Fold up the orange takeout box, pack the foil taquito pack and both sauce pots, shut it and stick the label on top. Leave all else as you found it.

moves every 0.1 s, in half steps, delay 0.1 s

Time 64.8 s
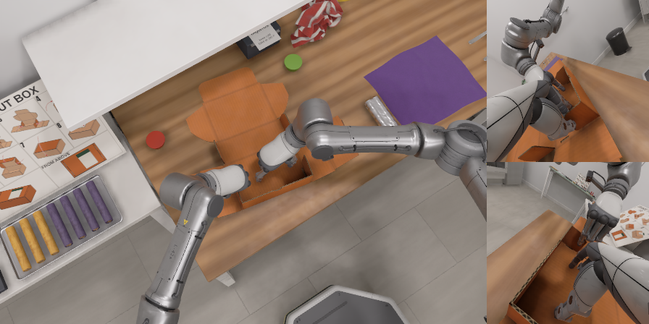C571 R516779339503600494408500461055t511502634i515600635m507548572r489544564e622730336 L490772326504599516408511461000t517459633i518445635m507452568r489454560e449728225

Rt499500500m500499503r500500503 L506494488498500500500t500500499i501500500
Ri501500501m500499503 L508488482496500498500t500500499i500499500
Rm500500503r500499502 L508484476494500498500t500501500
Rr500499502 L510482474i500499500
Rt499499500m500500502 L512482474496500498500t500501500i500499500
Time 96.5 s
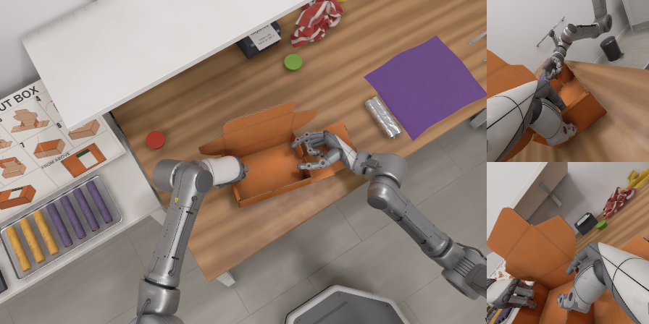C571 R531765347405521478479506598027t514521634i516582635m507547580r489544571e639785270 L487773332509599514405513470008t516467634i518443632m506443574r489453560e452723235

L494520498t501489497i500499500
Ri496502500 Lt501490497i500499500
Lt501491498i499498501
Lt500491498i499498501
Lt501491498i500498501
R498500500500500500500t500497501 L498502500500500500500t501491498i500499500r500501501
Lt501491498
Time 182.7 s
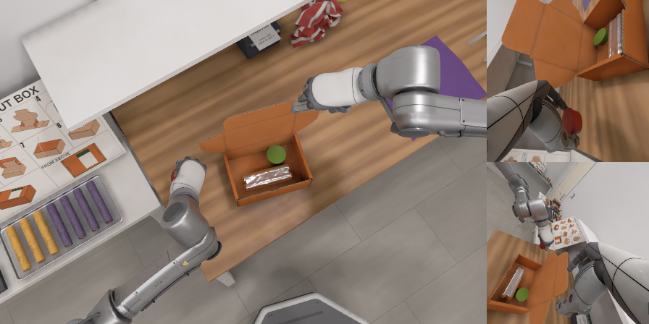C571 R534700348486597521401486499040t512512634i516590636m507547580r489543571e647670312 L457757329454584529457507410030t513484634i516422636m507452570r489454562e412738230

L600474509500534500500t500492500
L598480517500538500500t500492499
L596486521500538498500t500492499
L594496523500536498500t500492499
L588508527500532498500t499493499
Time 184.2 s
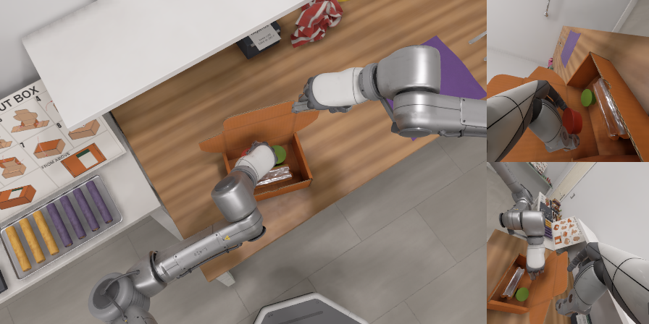C571 R534700348486597521401486499040t512512634i516590636m507547580r489543571e647670312 L500759343473584547419507442031t513484634i516422636m507452570r489454562e427739253

Lt499492499
Lt499493499
Lt499493499
L498498498t499492499
L496498498t499492499
Lt499492499
Lt499492499
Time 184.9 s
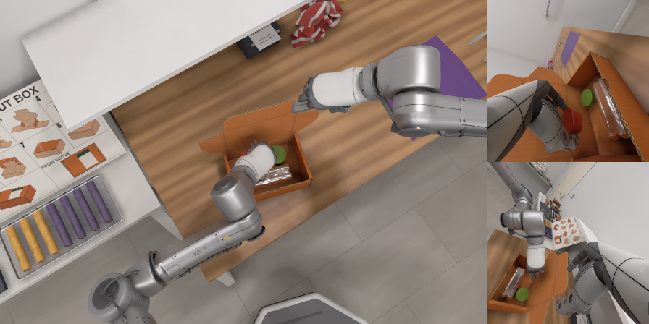C571 R534700348486597521401486499040t512512634i516590636m507547580r489543571e647670312 L500759343473584547419507442030t513483634i516422636m507452570r489454562e427739252

Lt499493499
L500502498t499493499
L498522502t499493499
L494544508t499492500
L494556510t499492500
L496556506t499492500
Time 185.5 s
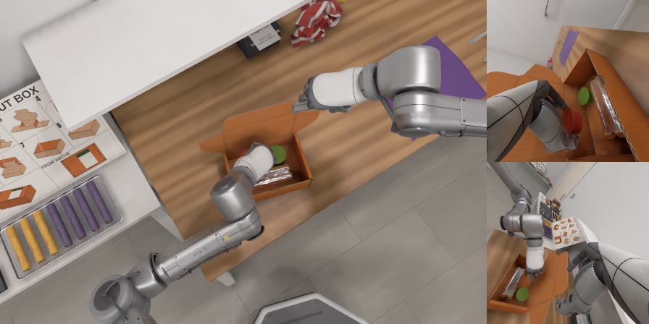C571 R534700348486597521401486499040t512512634i516590636m507547580r489543571e647670312 L499763344473584547419507442030t513483634i516422636m507452570r489454562e428741251

L498550502t499492499
L498544498t499492499
L500536498t499492499
L500528498t499493499
L500514498t499493499
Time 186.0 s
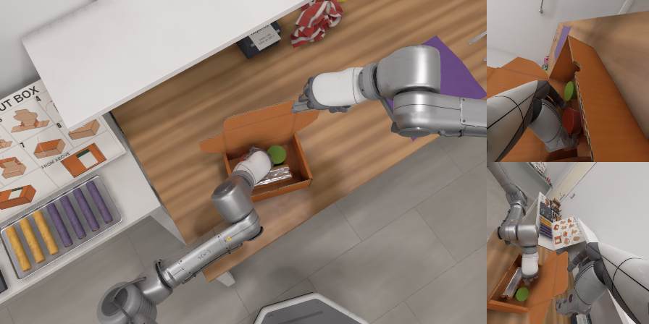C571 R534700348486597521401486499040t512512634i516590636m507547580r489543571e647670312 L499776345473584547419507442030t513483634i516422636m507452570r489454562e430748247

L500504498t499493499
Lt499492499
Lt499492499
R498500498500502500500t500499500i500498500 Lt499494499i501506499
R484502502496514506500t501503500i500495500 Lt500498500i500502500
R470504506492526512500t501506500i500492500 Lt500501500i500499500
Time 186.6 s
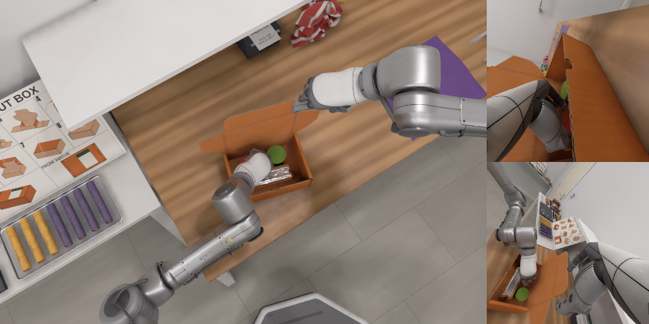C571 R534700348486597521401486500040t512512634i516590636m507547580r489543571e647670312 L499778345474584547419507442030t513483634i516422636m507452570r489454562e430749247

R462506508490532514500t502509500i500490500
R460508510490532516500t502508500i500495500 Lt500501500i500499500
R460508508490532518500t501507500i500495500 Lt500501500
R462508508490532518500t499499500i500496500 L500494498t500503500i500497500
R462506506492532518500t500503499i501491498m500500497r500501497 L500476498t499506500i500491500m500501503r500501503
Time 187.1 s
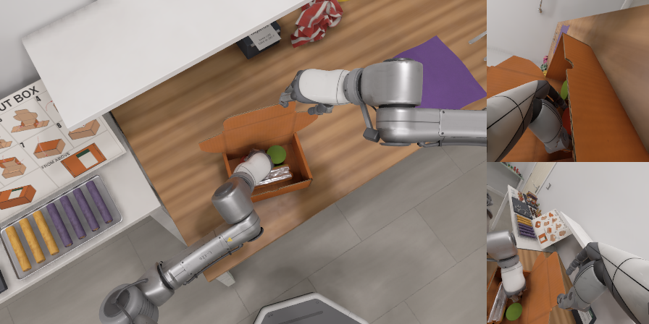C571 R524702351479596516407476527025t514522634i517579636m507547580r489543571e643674315 L499778345473584547419507442033t513486634i516420636m507452570r489454562e430749247

R462506508492532520500t500500501i500499500m499500500r500500501 L500454496t499506500i500490500m500501506r500501505
R462506508490530522500t499500500i499500500m500500501r500500501 L500436494m500501507r500501506
R464506508490530522500t500503500i500498500m500500501r500500501 L502428492t500501500m500500506r500501505e484458524
R464508508490530522500t500503500i499501500m500500501r500500501 L504420488t500498500m500500504r500501504
R462508508490530522500 L502420482500502500500t501497500
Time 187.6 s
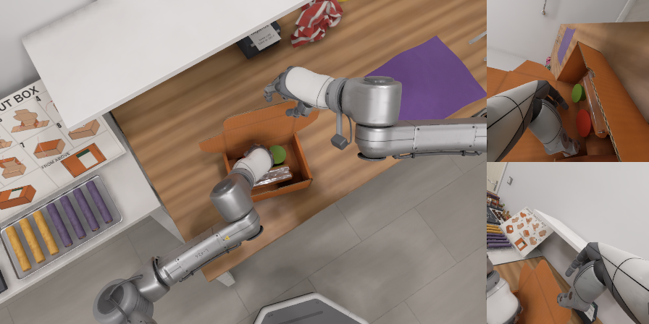C571 R514704354467593515423465553022t514523634i517575635m507547580r489543571e637685319 L499767345474584548419507442044t512492634i516410636m507453577r489456569e428743250

R462508506490530522500 L490442466498512496500m500500502
R464506504492526522500i500501500 L474468454494522492500t500498500
R476504502496518514500 L466488442490528488500
Re490510502 L464494440488528488500
R500498498 L464498438488528488500
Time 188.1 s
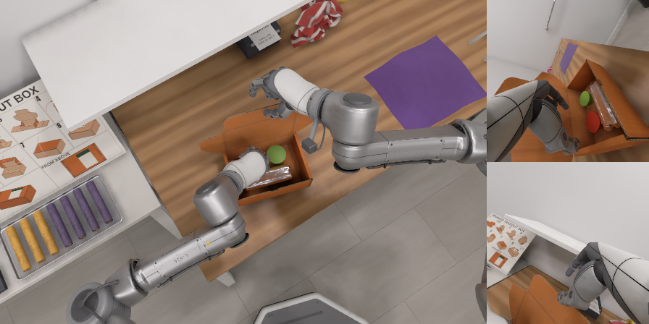C571 R505706356455588516444458572020t514525634i516576635m507547580r489543572e628698322 L496755336483586548413509452041t512489634i516410636m507453580r489457571e417732246

L466502442488528488500
L470504448488524490500
L476506458488520492500
L486504474492512496500
L496502490496506498500
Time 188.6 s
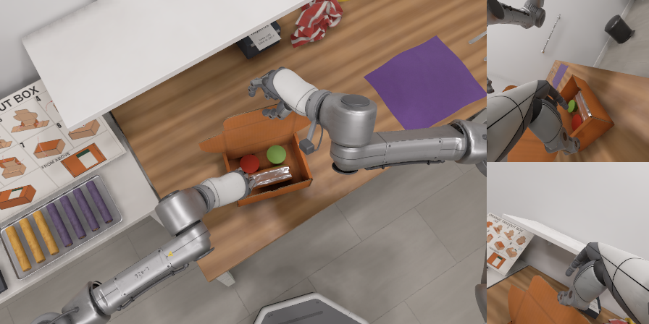C571 R505705356455588517445458572020t514525634i516576635m507547580r489543572e628697322 L488755322501591541405514471041t512488634i516410636m507453580r489457571e404719233

hold
hold
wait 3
R502498496
L504498498
hold
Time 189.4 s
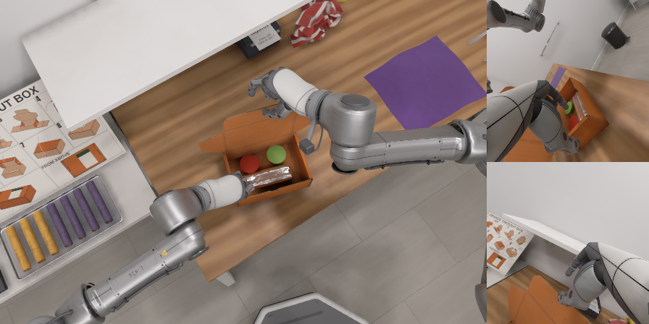C571 R505705356455588517445458572020t514525634i516576635m507547580r489543572e628697322 L488756321503592539405514474041t512488634i516410636m507453580r489457571e403717232

hold
hold
Re494518500
Re484550498
Re472572496
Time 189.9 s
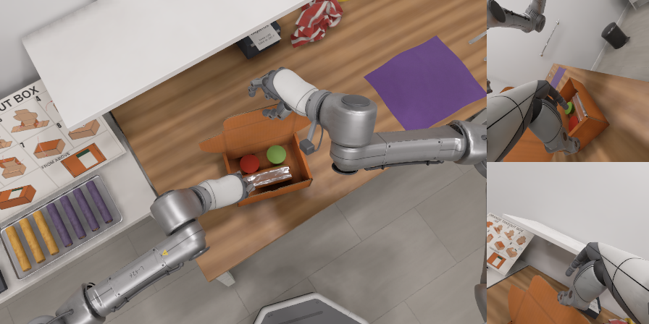C571 R505705355455588517445458572020t514525634i516576635m507547580r489543572e626701322 L488756321503592539405514474041t512488634i516410636m507453580r489457571e403718232

Re462578494
R502498498500500500500e460576492
R502498498e472554492
hold
hold
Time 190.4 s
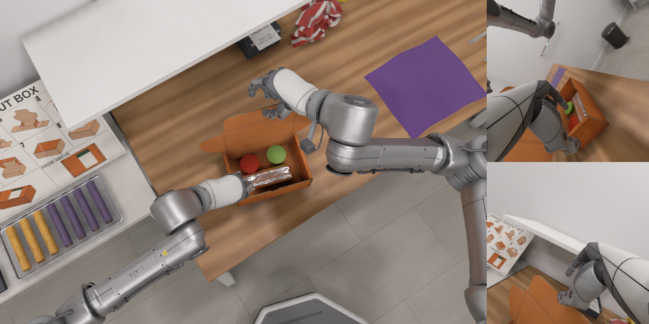C571 R505705356455588516445458572020t514525634i516576635m507547580r489543572e620716320 L488756321503592539405514474041t512488634i516410636m507453580r489457571e403717232

L502500498
hold
R502502498t501502500i500499500 L502502498t500501500
R502518496t500503499 L502518498t500497500i500504500
R504534496t500507498i500495499m500500498r500500498 L502536498t501494500i500507500
R504542496t500501500i499498500m500501500r500500499 L502544498t502491500i500510499
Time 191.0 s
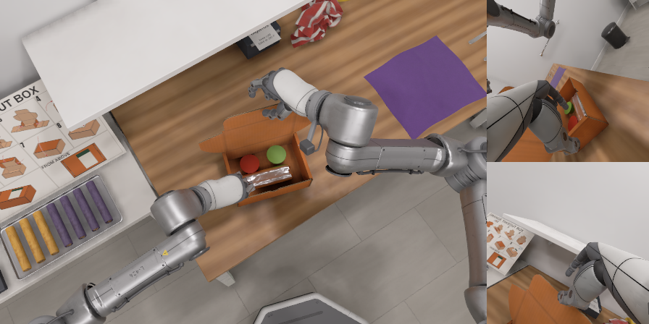C571 R505707355455588517445458572018t515527634i517576635m507547580r489543572e620717320 L488757321503592539405514474040t512488634i516410636m507453580r489457571e404718232

R502540496t500502500i500498500m500500499 L502542498t501491500i500511499
R502538496t500505499i501496499m500500497r500501497 L502540498t501492500i500505500
R502532498t500499500i500499500m500500501r500500501 L502538498t501493500i500504500
R502520498i499501501 L502522498t500499500i500504500
R502506498 L502508498t501498500
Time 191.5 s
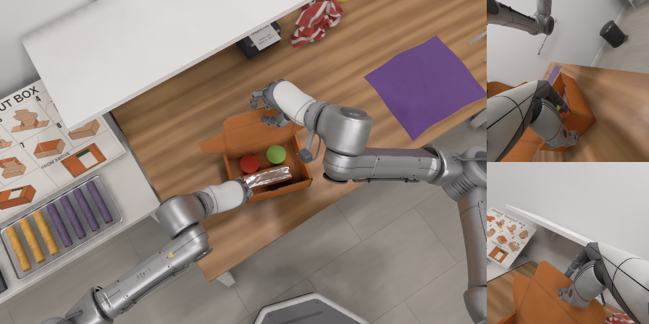C571 R505717355455588517445458572011t516532633i517571634m507547578r489544569e621724317 L488768321503592539405514474022t514476634i516422635m507453580r489457571e405725230

Li500502500
R502498498 Lt500493499i500506499m500500497r500500498
Rt500501500i500496499 Lt500498500i499502500m500499500r500500501
Rt501504501i501493500 Lt501497500i500504500m500500501r500500501
Lt500498501i500503501
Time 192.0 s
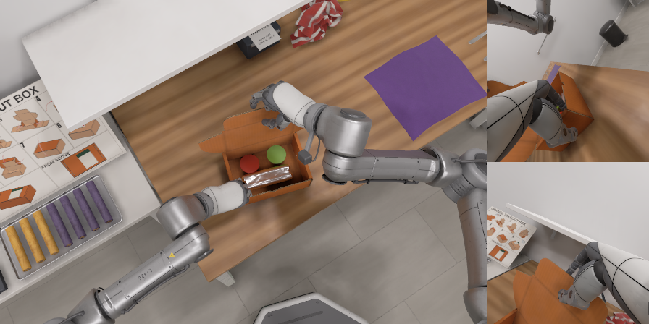C571 R505718355455588517445458572015t515528634i516573636m507547580r489543572e621725316 L488770321503592539405514474014t515471634i516428635m507453579r490457570e406726230

Rt500504500i500495500 Lt500497500i500504500
Rt501505500i500494500 Lt500496500i500505500
Rt501505500i500494500 Lt501495500i501506500
Rt501504500i501494500
Rt501505500i501493500 Lt501496500i501505500
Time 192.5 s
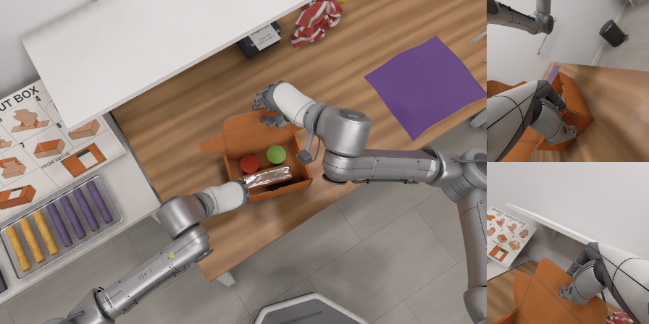C571 R505718355455588517445458572004t516535634i517564636m507547580r489543572e621725316 L488770321503592539405514474007t516467634i517434636m507453580r489457571e406726230

Rt501505500i501493500 Lt501496500i500501500
Rt501505500 Lt501496500
Rt500505499i501492498 Lt501496500
Rt501513495i502485494m500500497r500500497 Lt501496500
Rt502521491i504477490 Lt501496500
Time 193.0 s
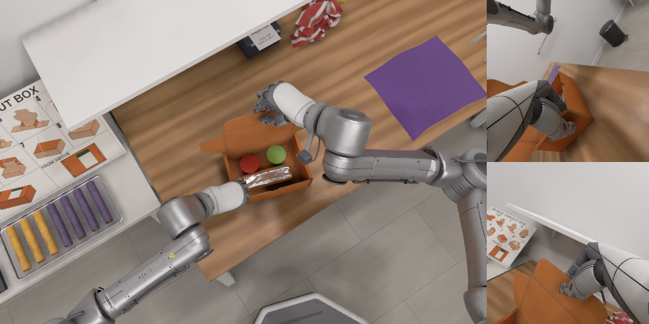C571 R505718355455588517445458572000t517539635i518559636m507547580r489543572e621725317 L488770321503592539405514474000t517461634i517435636m507453581r489457571e406726230

Rt502524490i504477490m500500496r500500497 Lt501498500
Rt502524490m500500497r500500497 Lt500493498i501510497m500500498r500500499
Rt502523491m500500497r500500497 Lt501485494i503519493m500500496r500500497
Rt502522491m500500497r500500497 Lt502479491i504525490
Rt502522491m500500497r500501497 Lt502480491i504523490m500500496r500500497
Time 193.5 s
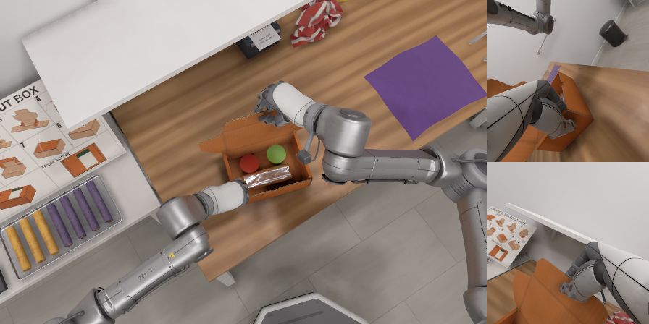C571 R505718355455588516445458572000t517540634i519556636m507547575r489543567e621725317 L488770321503592539405514474000t517458634i517437636m507453579r489457570e406726230

Rt502523491m500500497r500501497 Lt501480492i502524490m500500497r500500497
Rt502522491m500500497r500501497 Lt502481492m500500497r500500497
Rt502522491m500500497r500501497 Lt502481492m500500497r500500497
Rt503523491m500500497 Lt503480492m500500497r500499497
Rt503523491m500501498r500501499 L502500496
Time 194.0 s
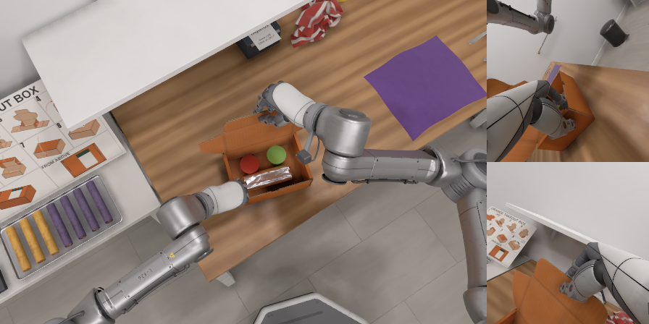C571 R505718355455588516445458572000t517540634i519556636m507547570r489545562e621725317 L488770321503592539405514473000t517457634i525438636m507453573r490457565e406726230

Rt503523491m500501498r500502499 L502502496m500500497r500499497
R502498498502500502500t503523491 L502504496
R504498496510500508500t503523491
R506500494520500514500t503523491 Lt505480492i497524489m500499498r500499499
R506504494526500518500t503523491 L502504498t506480492
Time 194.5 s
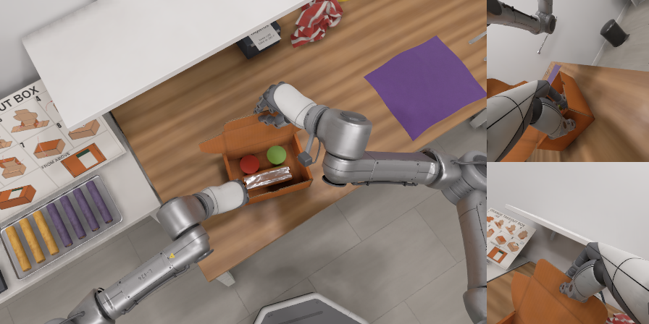C571 R505718355452586520447454571000t517540634i519556636m507548567r489547560e621726316 L488770321503592540405515473000t517457634i524438636m507453569r489455561e406726230

R506506492528498522500t503523491 L502504498t506480491m500499499r499498499
R506508488530498524500t503523491 Lt506480492i503522491
R508512482532500524500 Lt507479491
R510518476534500526500 Lt506479492
R510522474534500526500 Lt506480492i501523490
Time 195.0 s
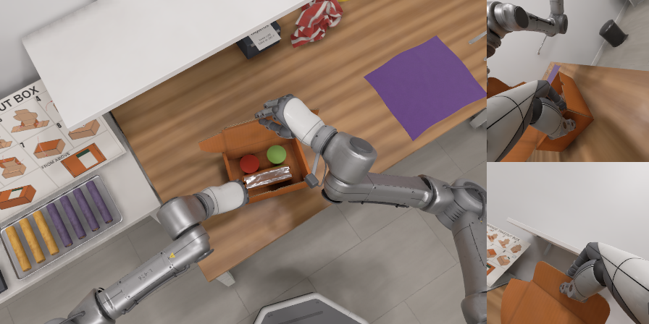C571 R506719353438568539457429556000t517540634i519556636m507548567r489547560e624744305 L488770321503592540405514474000t517457634i520438636m507452568r489453560e406726230

R510526474532498524500 Lt507480492i501523490
R508530478528498524500e479594404 Lt507480492i498524489
R506534480526500522500e467590398 Lt507479491i494526487
R504538484524500520500 Lt508480492i498524489
R504540488522500518500 Lt508480491i501523490
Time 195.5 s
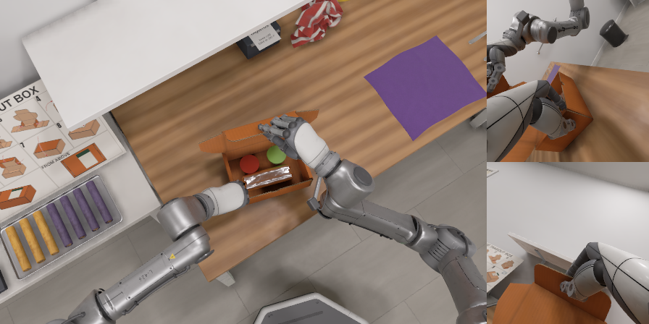C571 R508724347427543554473410535000t517543633i519557636m507548567r489547560e620768283 L488770320503592539405514473000t517457634i519438636m507452568r488453560e406726230

R502540494520498516500 Lt508479491i502522490
R502536496516498514500 Lt509479491i500524489
R502532498512498510500 Lt509479491i493526487
R500522498506500506500 Lt510479491i495525488
Lt510479491i502522491
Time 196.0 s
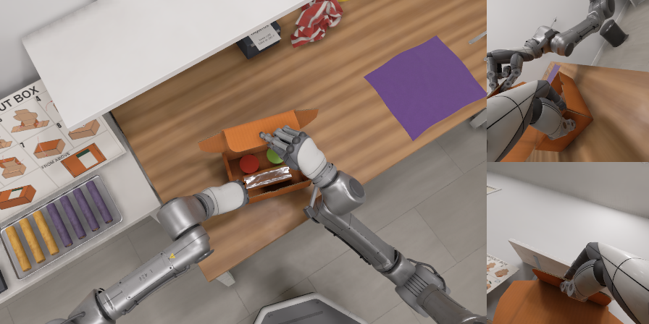C571 R508731345423526558484404521000t517543634i519557636m507548567r489547560e607782260 L488770321503592539405514473000t517457633i519438636m507452568r488453560e406726230

R500506502 Lt510479491
Lt510479491i503521491
Rt503515494i502482492 Lt511479491
R502506500t501505498i500494498 Lt511479491
R504508498t500499500i500501500 Lt510479491
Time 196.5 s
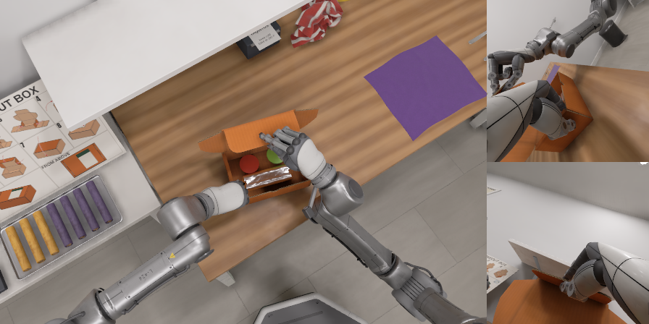C571 R509731345423525559484403520000t517542634i520556636m507548567r489547560e605783257 L488770321503592539404514474000t517457633i517438635m507452568r488453560e406726230

R504514498500500500500 Lt510479491
R504520498502500502500t500499500i500500499 Lt510479491
R504526498504500504500i500498499 Lt510479491
R502530500t500497500i500499499 Lt510479491
R502530502502500502500t499493500i499503498m500499503r500498503 Lt510479491
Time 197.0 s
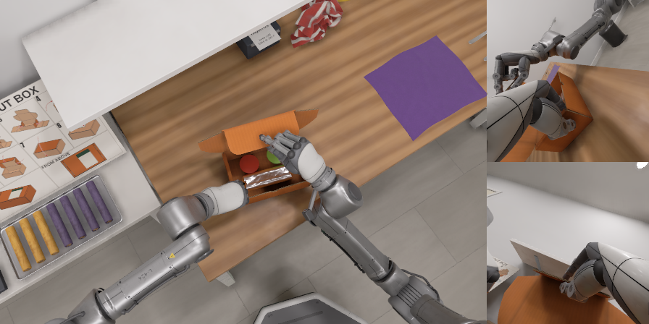C571 R509735345423522559486403518000t517541634i519564637m507548567r489547560e602784253 L488770321503592539404514474000t517457633i518438636m507452568r488453560e406726230

R502530504502500502500t498490500i498507497m500499505r500499505 Lt510480491
R502528508502500502500t498489500i498508496m500497506r500499506 Lt510479491
R500524510t499494501i498504497m500500507r500499506 Lt510480492
R500516506i498500498m500500507r500499504 Lt510480492
Rt500501500i499497499r500499503 Lt510480492
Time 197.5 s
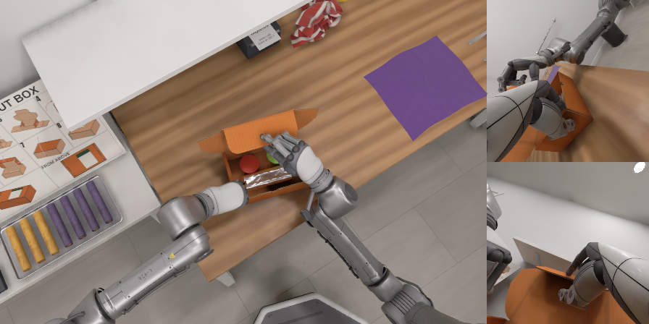C571 R509742346422520560487402516017t515529634i516577634m507546576r489545567e598785248 L488770321503592539404514474000t517457633i518438636m507452568r488453560e406726230

R502502502t500501500i499494500r500499504 Lt510479492
Ri500493500m500501502r500499504 Lt510479492
Ri500492500r500499505 Lt510479492
Rt499497500i500494500r500499504 Lt510480492i503521492
R502496496t499495500i500496500 L502498500t505490497i501510497
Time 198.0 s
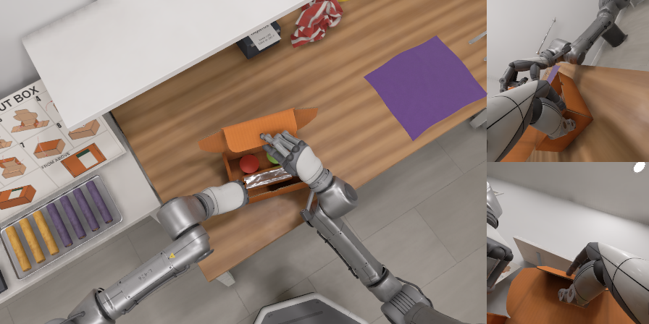C571 R509742346422520560487402516016t515529634i515577635m507547580r489543573e598785247 L488770321503592539404514474000t517457634i518438636m507452568r488453560e406726230

R504492488 L502496500t500501500i501500500
R506482482498500500500r500499500 L502494500i501500500
R508472480496500500500i501497500 Lt500501500i500500499
R508462478496498498500 Li499500499
R510456474496498498500r500500499 Lt500501500i499499500
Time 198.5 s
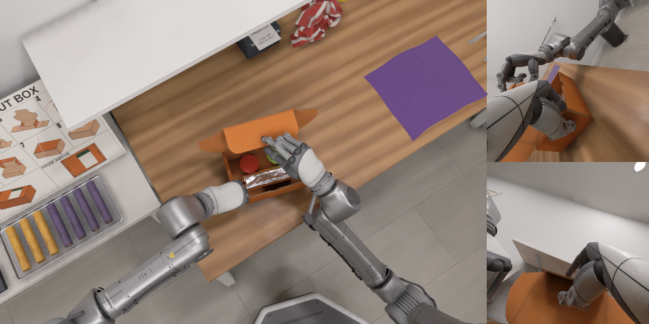C571 R510738343423522560487403518020t514525634i516575635m507547580r489542574e600786247 L488770321503592539405514474000t517459634i518435636m507452568r488453560e406726230

R512456462496500498500 L502482498t499506500i499495500m500500501r500501501
R516456450496500498500i500500499r500501497 L502460498t498512500i499491500m500500502r500502505
R532460464506496496500r500501498 L502442498t498513500i499490500m500501508r501503507
R554466500520488494500i500502500 L502436498t498510500i499492500m500501505r501502507
R572478538518480496500 L494450506506508500500i500497500m500503505r500501506
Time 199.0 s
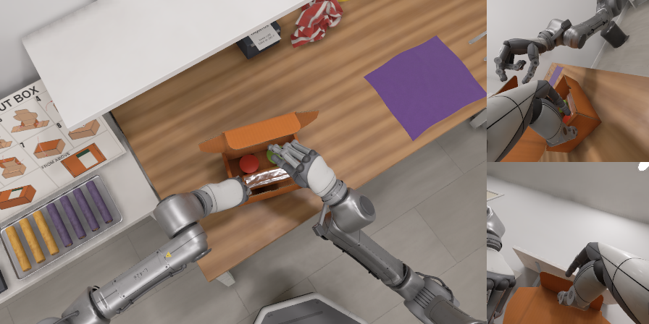C571 R514728334422524558483403517020t514525634i517574634m507547580r489543572e612784252 L488762321503592540405514474016t515472634i516425636m507453573r489456566e405722231

R584488562504474498500 L480470516516518498500m500501504r500500504
R586498568496472494500 L468486522522526498500
R582504564498472488500e606422575 L464488522526528498500r500500501
R568510552506478480500 L464488522528528498500m500499502
R552514538514482474500 L462488522528526500500
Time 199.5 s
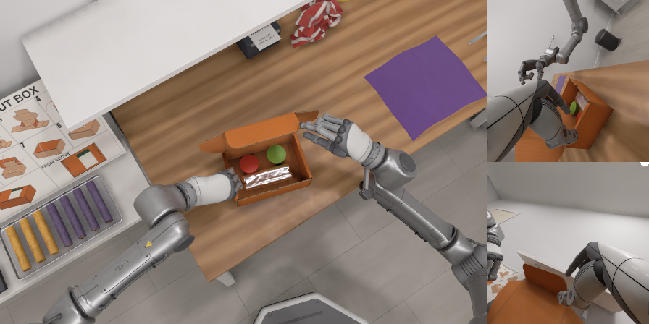C571 R534727349413528540473404508021t514525634i517576635m507547580r489543572e640770270 L482755326512584553402518494020t514475634i517423636m507454578r489456571e401713229

R536516524522486472500 L462488522530526500500m500499502
R526518518524488472500 L462488522530524500500
R520516514526490474500 L464488520530524500500
R518516510528490476500 L464490520530524502500
R516514508530490478500 L464490520532522502500
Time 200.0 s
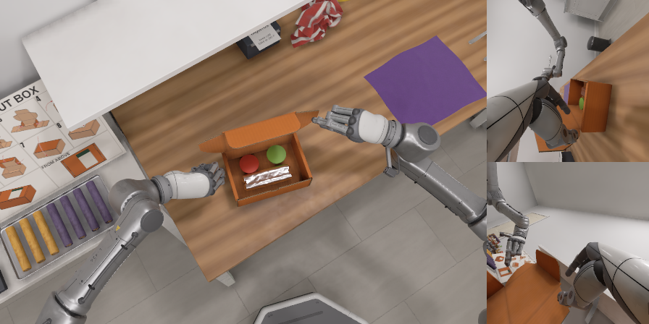C571 R542732355416540538452413485021t514525634i517576635m507547580r489543572e653754281 L473752332526568569403516520021t514475634i517424636m507453580r489456571e400715226

R512514508530490478500 L462490520532520500500
R510514508530490478500 L462490520534520500500
R510512508532490480500 L460490520534518502500
R510512506532488482500 L462488520534516502500
R510512506532488484500 L462488522534514500500e518528516
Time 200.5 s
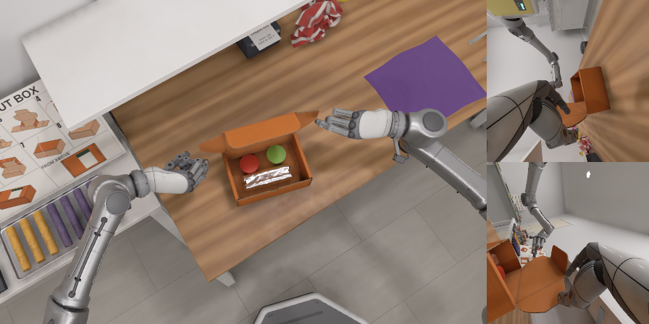C571 R545736358421544542440431459021t514525634i517576635m507547580r489543572e656745287 L463748339539546580409507540021t514475634i517424636m507453580r489456571e403725225

R510514508534488484500 L470490518526510500500
R510514508534488484500 L486496508
R510514510532488484500 L498498500504502502500
R510512510532488484500 L502498498
R510512512532488486500 L500498498500500500500
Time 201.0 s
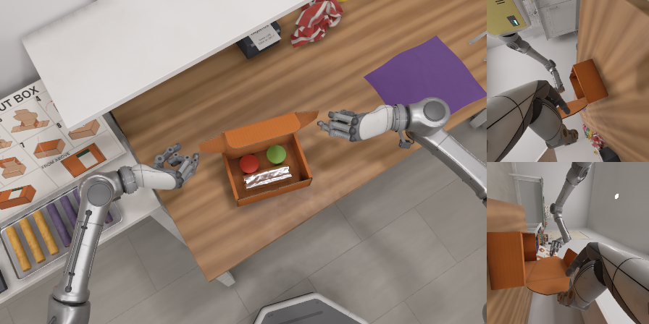C571 R548740361422541547438456435021t514525634i517576635m507547580r489543572e656741291 L458747342544534583412500547021t514475634i517424636m507453580r489456571e406729227

R510514512534488486500
R510516514534486486500
R512516516534486486500
R512516518532486486500
R512514518532486486500
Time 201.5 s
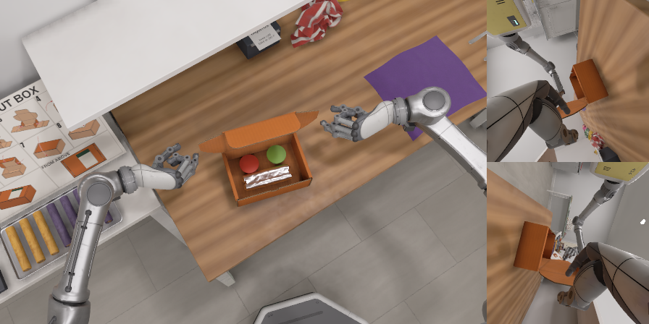C571 R550744365421536549443485419021t514525634i517576635m507547580r489543572e655737295 L458747342544534583412500547021t514475634i517424636m507453580r489456571e406729227

R508512514524490488500
R504504506512496494500
hold
hold
R498498498 L504498498
R482500496 L520498502500498500500
